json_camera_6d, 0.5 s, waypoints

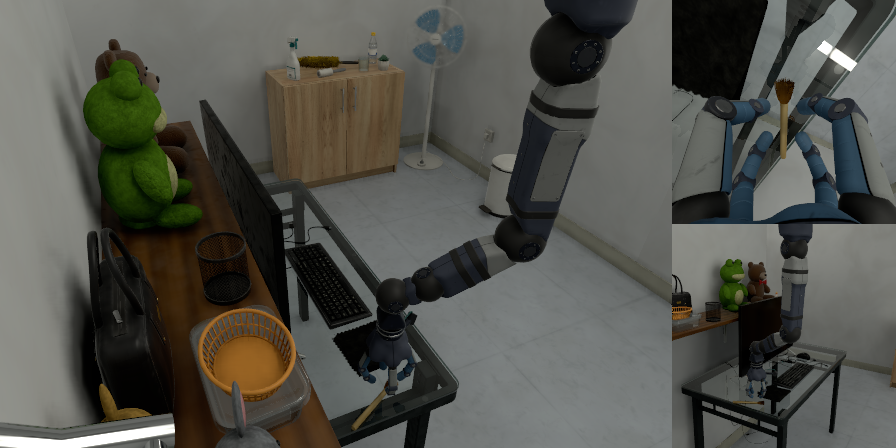R 117 354 1077, 1 83 55, 11 55 -83, 48, tips 0 -32 146, 31 0 146, 0 32 146, -31 0 146. Base. Camera 1697, 0 -84 -55
{"arm": {"position": [0.117, 0.354, 1.077], "rotation": [0.994, -0.066, 0.090, 0.111, 0.551, -0.827], "gripper": 0.048, "thumb": [0.000, -0.032, 0.146], "index": [0.031, 0.000, 0.146], "middle": [0.000, 0.032, 0.146], "ring": [-0.031, 0.000, 0.146]}, "base": [0.000, 0.000, 0.000]}

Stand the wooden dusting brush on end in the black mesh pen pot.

{"arm": {"position": [0.101, 0.408, 1.091], "rotation": [0.995, -0.062, 0.084, 0.104, 0.548, -0.830], "gripper": 0.025, "thumb": [0.000, -0.029, 0.147], "index": [0.029, 0.000, 0.147], "middle": [0.000, 0.029, 0.147], "ring": [-0.029, 0.000, 0.147]}, "base": [0.000, 0.000, 0.000]}
